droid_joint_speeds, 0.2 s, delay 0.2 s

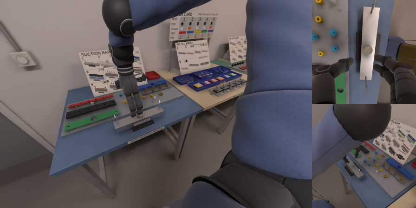R joints -39 146 63 133 -65 33 6, 528 -127 90, -1 -1 -100, -100 0 1, 56, tips 0 -40 177, 15 38 178, -15 38 178. Torso joints 458. Base. Camera 130 -45 428, 69 -36 -63, -47 -88 0

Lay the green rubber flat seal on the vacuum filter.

[-0.42, 0.02, 0.59, -0.17, -0.51, -0.01, -0.04, 0.61, 0.000, 0.000, 0.000, 0.000, 0.000, 0.000, 0.000, 0.000, 0.000, 0.000, 0.000, 0.000, 0.00]
